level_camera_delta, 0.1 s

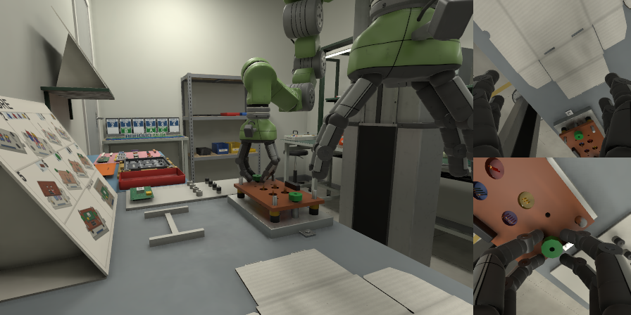R 54 156 666, 0 100 0, -94 0 33, 19, tips 18 -18 147, 18 18 146, -18 17 146, -18 -18 147. L 164 55 272, 0 100 0, -98 0 19, 126, tips 18 74 147, 18 -74 147, -18 -74 147, -18 74 147. Base. Camera 228, 0 16 99, 100 1 0

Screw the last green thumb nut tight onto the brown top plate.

R500500500500501500491t500505500i500495500m500495500r500505500 L500500500
